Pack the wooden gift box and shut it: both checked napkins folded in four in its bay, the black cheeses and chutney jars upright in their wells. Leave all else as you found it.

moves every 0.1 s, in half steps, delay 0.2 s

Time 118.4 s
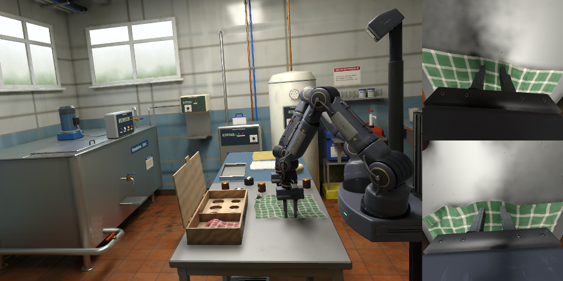C508 R579643663500600500600500492031e622520677 L574642601500600500400500508029e604518572

R502512499500500500497
hold
R502512499500500500509
hold
hold
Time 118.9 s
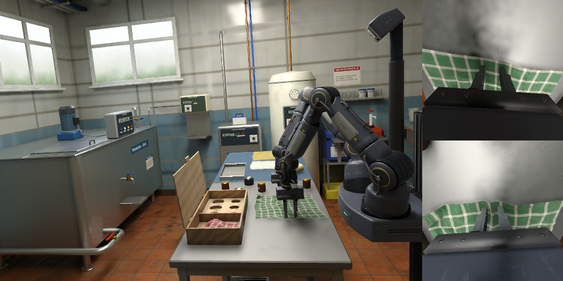C508 R578643663500600500600500492023e621520677 L574642601500600500400500508029e604518572

hold
R504512500498500501496 L503512496500500500496
hold
hold
hold
L503512496500500500496
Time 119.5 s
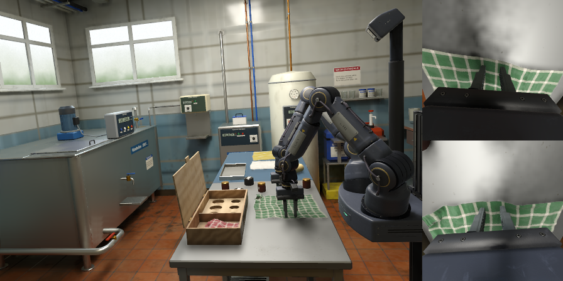C508 R578643663500600500600500492030e622520677 L574642601500600500400500508027e604518572

hold
L501512497499500498496
R502512499500500500496
L503512496500502500496
R502512499500500500496
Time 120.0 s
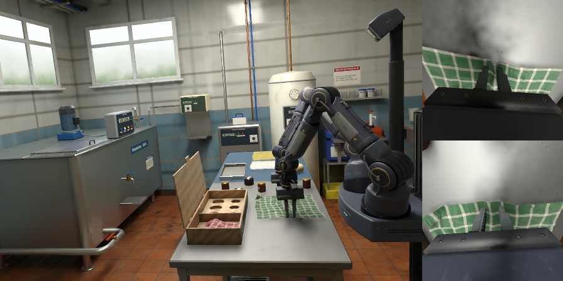C508 R578643663500600500600500492022e622520677 L573642601500600500400500508017e604518573

L504512498500500500496
R504512498500500500496
L503512496499500498497
R504512498498500501496
L503512496500500500497
